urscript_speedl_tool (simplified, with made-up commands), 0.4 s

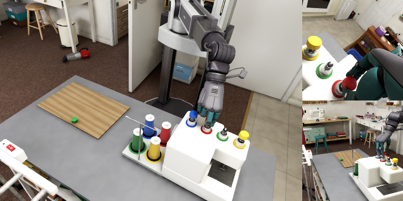R 241 524 518, 1 100 0, -26 0 -97, 22, tips 14 26 122, 24 62 123, 6 64 123, -8 28 67, -17 30 58. Base. Camera 798, 4 65 76, 100 -6 0

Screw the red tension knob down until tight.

speedl(in_tool([-0.003, 0.001, 0.000, 0.02, 0.00, 1.97]), a=5)
rq_move(234)
set_thumb([0.000, 0.000, 0.000])
set_index([0.000, 0.000, 0.000])
set_middle([0.000, 0.000, 0.000])
set_ring([0.000, -0.001, -0.002])
set_little([0.000, 0.000, 0.000])
set_base([0.000, 0.000, 0.000])
